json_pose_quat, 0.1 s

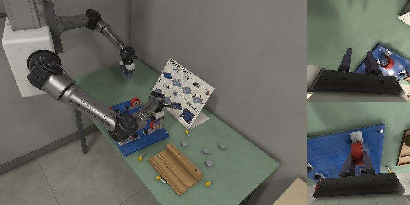R 544 -214 86, 0 0 -100, 18 -98 0, 24. L 509 210 149, 0 0 -100, 46 -89 0, 36. Base. Camera 114 -1117 1052, 32 70 -63, 93 -37 6
{"right": {"position": [0.544, -0.214, 0.086], "rotation": [0.001, -0.996, -0.092, 0.000], "gripper": 0.024}, "left": {"position": [0.509, 0.210, 0.149], "rotation": [0.000, 0.972, 0.237, 0.000], "gripper": 0.036}, "base": [0.000, 0.000, 0.000]}

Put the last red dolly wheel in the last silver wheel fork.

{"right": {"position": [0.544, -0.214, 0.085], "rotation": [0.000, -0.996, -0.093, -0.002], "gripper": 0.036}}
